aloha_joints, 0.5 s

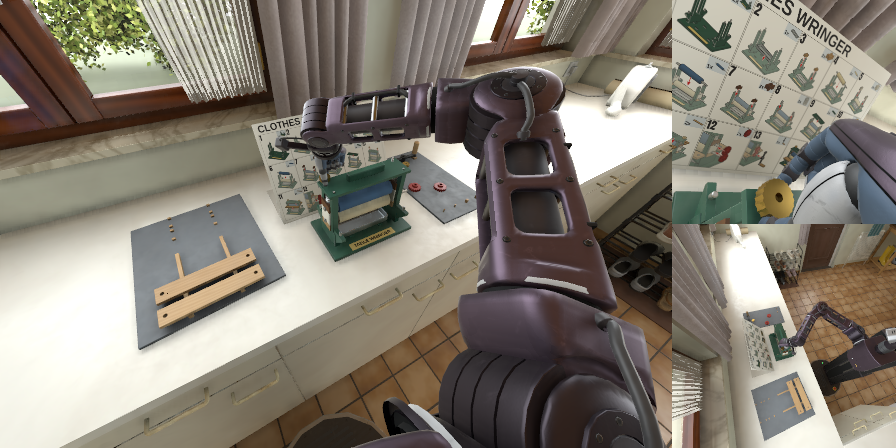R joints 116 45 -121 96 69 -73 90, 576 -253 206, -1 1 -100, 81 -58 -1, 12, tips 10 22 104, 14 55 105, 5 37 55, -8 34 50, -18 33 45. Torso joints 771. Base. Head -28 46. Camera 121 -42 559, 61 -32 -72, -47 -88 0
[2.026, 0.786, -2.120, 1.678, 1.212, -1.271, 1.569, 0.14, 0.010, 0.022, 0.104, 0.014, 0.055, 0.105, 0.005, 0.037, 0.055, -0.008, 0.034, 0.050, -0.018, 0.033, 0.045, 0.771, 0.000, 0.000, 0.000, -0.487, 0.803]

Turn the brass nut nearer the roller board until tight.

[2.152, 0.560, -2.395, 1.557, 1.446, -1.307, 1.928, 0.19, 0.011, 0.018, 0.104, 0.014, 0.058, 0.105, 0.005, 0.037, 0.055, -0.008, 0.034, 0.050, -0.018, 0.033, 0.044, 0.771, 0.000, 0.000, 0.000, -0.487, 0.803]
